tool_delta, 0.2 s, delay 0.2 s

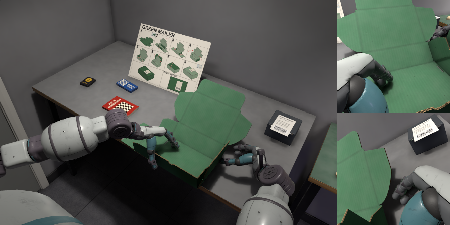R 260 842 714, -72 48 50, 65 22 73, 91, tips 22 2 152, 30 114 155, 6 113 154. L -2 869 735, 37 88 -29, -60 -1 -80, 119, tips 22 9 151, 30 -130 154, 6 -131 154. Base. Camera 900, 1 66 75, 100 -2 0

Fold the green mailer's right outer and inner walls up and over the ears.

R507495519533500486499t501501501i500500500m500499500 L496503506496500498485t500499500i501500500m497510502 B500500500
